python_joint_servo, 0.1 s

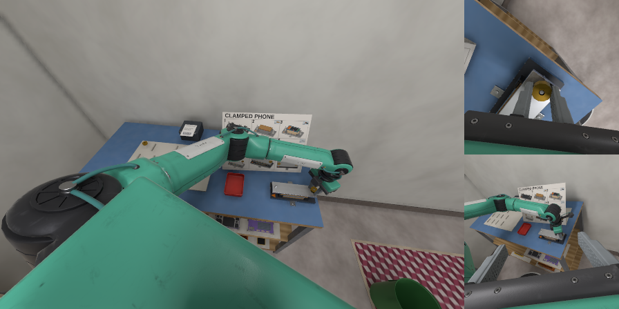R joints 0 63 51 123 -55 90 -11, 379 -405 1373, 44 78 -45, 81 -56 -18, 110. L joints 67 -1 -87 68 -113 84 30, 586 -119 921, 1 0 -100, -65 -76 -1, 27. Torso joints 773. Base. Head 30 50. Camera 120 37 1559, 56 32 -77, 50 -87 0
right.servo_j([-0.005, 1.091, 0.894, 2.142, -0.956, 1.573, -0.184])
right.gripper.move(0.110)
left.servo_j([1.165, -0.024, -1.524, 1.184, -1.981, 1.467, 0.518])
left.gripper.move(0.027)
torso.move(0.773)
base.move(0.000, 0.000, 0.000)
head.move(0.523, 0.873)

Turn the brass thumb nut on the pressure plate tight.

right.servo_j([-0.004, 1.095, 0.893, 2.138, -0.954, 1.573, -0.184])
left.servo_j([1.197, -0.034, -1.568, 1.171, -1.942, 1.444, 0.057])
left.gripper.move(0.015)
torso.move(0.771)
